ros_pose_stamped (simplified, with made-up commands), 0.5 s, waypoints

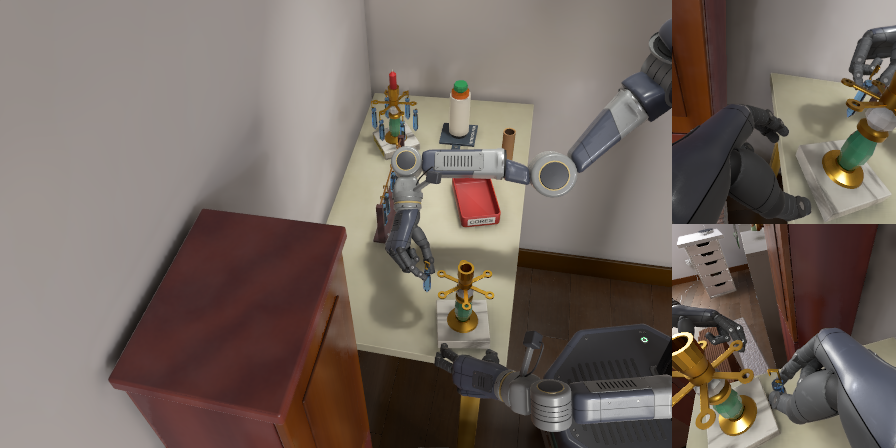R 607 -11 136, -44 52 -73, 76 65 0, 1, tips 15 35 125, 16 57 125, 6 44 68, -10 41 61, -22 40 55. L 548 155 72, -4 -77 -64, -99 12 -9, 76, tips 15 -1 125, 24 -92 126, 6 -92 125, -10 -40 66, -21 -39 60. Base. Camera 724 829 1215, 5 -68 -73, -99 5 -11
right_pose: {position: {x: 0.6074, y: -0.0110, z: 0.1358}, orientation: {x: -0.389, y: -0.845, z: -0.156, w: 0.333}}
right_gripper: {position: 0.0005}
right_thumb: {thumb_x: 0.0152, thumb_y: 0.0353, thumb_z: 0.1246}
right_index: {index_x: 0.0160, index_y: 0.0573, index_z: 0.1254}
right_middle: {middle_x: 0.0064, middle_y: 0.0442, middle_z: 0.0683}
right_ring: {ring_x: -0.0096, ring_y: 0.0410, ring_z: 0.0606}
right_little: {little_x: -0.0217, little_y: 0.0405, little_z: 0.0554}
left_pose: {position: {x: 0.5484, y: 0.1555, z: 0.0723}, orientation: {x: 0.588, y: -0.690, z: 0.308, w: 0.289}}
left_gripper: {position: 0.0755}
left_thumb: {thumb_x: 0.0151, thumb_y: -0.0014, thumb_z: 0.1246}
left_index: {index_x: 0.0238, index_y: -0.0917, index_z: 0.1257}
left_middle: {middle_x: 0.0065, middle_y: -0.0921, middle_z: 0.1255}
left_ring: {ring_x: -0.0099, ring_y: -0.0402, ring_z: 0.0659}
left_little: {little_x: -0.0210, little_y: -0.0387, little_z: 0.0600}
base: {forward: 0.0000, left: 0.0000, turn_left: 0.000}

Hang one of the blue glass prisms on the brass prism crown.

right_pose: {position: {x: 0.5979, y: -0.0018, z: 0.1361}, orientation: {x: -0.378, y: -0.850, z: -0.151, w: 0.335}}
right_gripper: {position: 0.0000}
right_thumb: {thumb_x: 0.0157, thumb_y: 0.0403, thumb_z: 0.1234}
right_index: {index_x: 0.0168, index_y: 0.0521, index_z: 0.1238}
right_middle: {middle_x: 0.0064, middle_y: 0.0441, middle_z: 0.0680}
right_ring: {ring_x: -0.0096, ring_y: 0.0411, ring_z: 0.0603}
right_little: {little_x: -0.0212, little_y: 0.0397, little_z: 0.0561}
left_pose: {position: {x: 0.5482, y: 0.1555, z: 0.0724}, orientation: {x: 0.587, y: -0.690, z: 0.309, w: 0.289}}
left_gripper: {position: 0.0760}
left_thumb: {thumb_x: 0.0151, thumb_y: -0.0011, thumb_z: 0.1247}
left_index: {index_x: 0.0237, index_y: -0.0912, index_z: 0.1257}
left_middle: {middle_x: 0.0068, middle_y: -0.0921, middle_z: 0.1256}
left_ring: {ring_x: -0.0100, ring_y: -0.0403, ring_z: 0.0658}
left_little: {little_x: -0.0206, little_y: -0.0386, little_z: 0.0600}
